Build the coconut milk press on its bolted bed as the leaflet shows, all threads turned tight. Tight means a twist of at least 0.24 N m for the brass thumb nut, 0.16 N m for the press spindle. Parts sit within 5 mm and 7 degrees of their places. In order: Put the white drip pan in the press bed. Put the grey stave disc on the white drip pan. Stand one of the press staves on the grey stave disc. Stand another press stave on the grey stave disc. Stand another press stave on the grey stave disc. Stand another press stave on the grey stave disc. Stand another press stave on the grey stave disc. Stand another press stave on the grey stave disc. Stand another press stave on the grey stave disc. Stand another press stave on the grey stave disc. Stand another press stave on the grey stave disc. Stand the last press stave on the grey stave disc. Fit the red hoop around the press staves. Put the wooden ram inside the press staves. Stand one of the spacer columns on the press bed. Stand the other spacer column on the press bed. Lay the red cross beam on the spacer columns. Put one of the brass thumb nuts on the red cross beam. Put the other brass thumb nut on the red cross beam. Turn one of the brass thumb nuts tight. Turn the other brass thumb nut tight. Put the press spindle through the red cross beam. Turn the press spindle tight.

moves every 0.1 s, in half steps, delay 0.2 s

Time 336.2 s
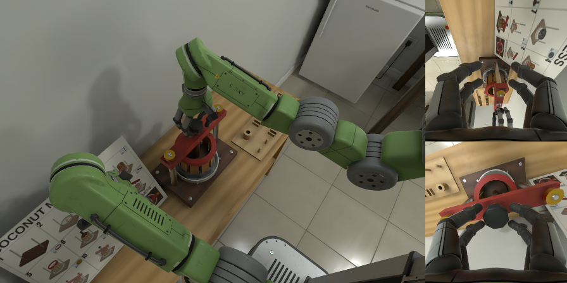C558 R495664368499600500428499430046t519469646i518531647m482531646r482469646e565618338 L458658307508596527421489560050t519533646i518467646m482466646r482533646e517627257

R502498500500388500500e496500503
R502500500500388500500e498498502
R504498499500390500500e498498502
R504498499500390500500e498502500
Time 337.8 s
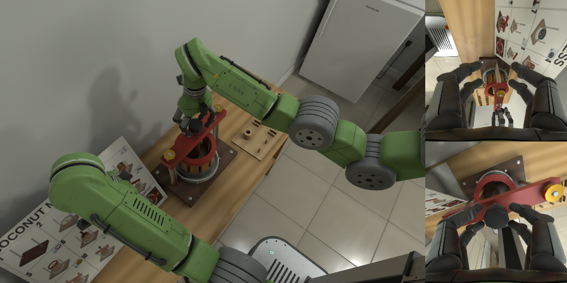C558 R495664368500600500581500558046t519469646i518531647m482531646r482469646e565617337 L458658307508596527421489560050t519533646i518467646m482466646r482533646e517627257

Rt500502500i500497500m500498500r500503500
Rt500508500i500492500m500492500r500508500
R502498500500502500500t500506500i500495500m500495500r500505500
Rt500509498i500487497m500487497r500513497
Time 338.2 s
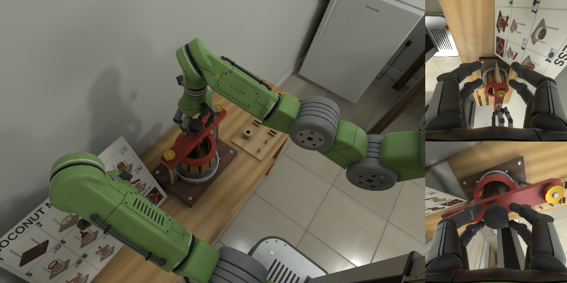C558 R496664368500600500581500558044t519470646i518530647m482530646r482470647e565617337 L458658307508596527421489560050t519533646i518467646m482466646r482533646e517627257

R504498499500504500500t500501500i500498500m500499500r500502500
R504498499500512500500t500504501i500501501m500501501r500499501
R504498499500526500500t500510497i500485495m500485496r500516495
R504500499500554500500t500522491i500467485m500467486r500533485
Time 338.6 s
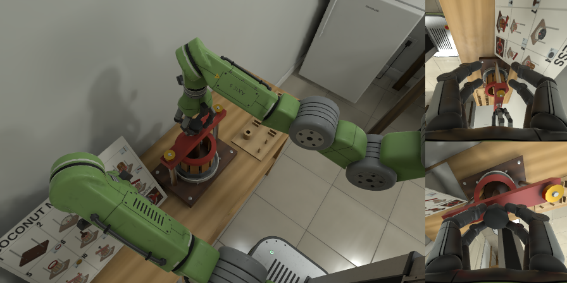C558 R496664368500600500583500556031t519477646i518523646m482524646r482476646e565617337 L458658307508596527421489560050t519533646i518467646m482466646r482533646e517627257

R504500499500584500500t500524489i500465483m500465484r500535483
R504498499500600500500t499520491i500469485m500469486r500531485
R502498500500602500500t499521490i500467483m500467484r500534483
R502498500500602500500t498523489i500465482m500465482r500537481
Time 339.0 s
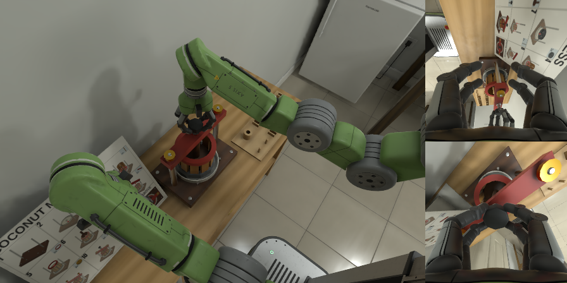C558 R496664368500600500599500515024t520480645i518520646m482522646r482478646e565619338 L458658307508596527421489560050t519533646i518467646m482466646r482533646e517627257

R502498500500602500500t498524488i500464480m500464481r500538480e496508503
R502498500500602500500
R502498500500602500500t499523489i500464481r500537481e494502501
R502498500500602500500e496502501
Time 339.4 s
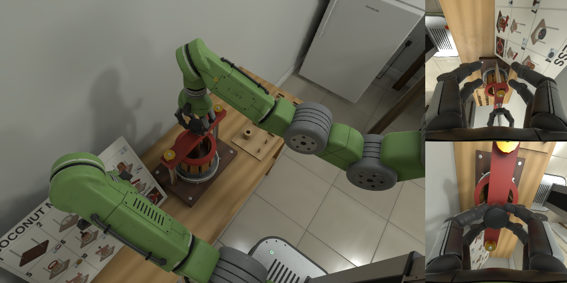C558 R496664368500600500583500445024t519481645i518520645m482522646r482479646e564623338 L458658307508596527421489560050t519533646i518467646m482466646r482533646e517627257

R502498500500602500500e496498501
R502498500500602500500e496498501
R502498500500602500500e498500500
R502498500500602500500e496500501
